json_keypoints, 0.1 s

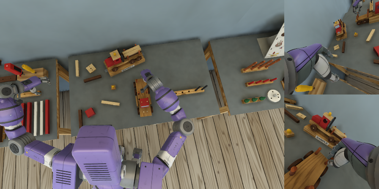R 635 -84 118, 6 1 -100, 85 53 6, 2, tips 15 38 124, 24 53 125, 6 57 125, -10 43 56. L 443 520 237, 0 0 -100, -88 48 0, 67, tips 15 -6 125, 24 -88 126, 6 -88 125, -10 -40 66. Base. Camera 253 -126 1181, 24 4 -97, 15 -99 0
{"right": {"points": [627.6, -86.1, 238.0, 625.3, -90.3, 117.6, 644.1, -78.4, 118.9], "thumb": [14.8, 37.9, 124.3], "index": [23.6, 53.4, 124.8], "middle": [5.8, 56.9, 125.3], "ring": [-10.0, 43.0, 56.0]}, "left": {"points": [442.9, 520.2, 357.0, 404.7, 541.1, 236.9, 481.5, 499.3, 237.0], "thumb": [15.1, -5.5, 124.6], "index": [23.7, -87.9, 125.6], "middle": [6.1, -88.0, 125.2], "ring": [-10.0, -40.0, 65.6]}, "base": [0.0, 0.0, 0.000]}

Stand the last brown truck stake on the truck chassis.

{"right": {"points": [627.8, -86.1, 231.0, 626.2, -89.7, 110.7, 643.1, -79.0, 111.8], "thumb": [15.3, 46.2, 121.5], "index": [22.9, 51.1, 123.9], "middle": [5.9, 51.3, 122.9], "ring": [-10.0, 43.0, 56.1]}, "left": {"points": [443.0, 520.2, 356.8, 404.6, 541.2, 236.7, 481.8, 499.2, 236.9], "thumb": [15.1, -5.6, 124.6], "index": [23.6, -88.4, 125.6], "middle": [6.0, -87.4, 125.3], "ring": [-10.0, -40.1, 65.4]}}
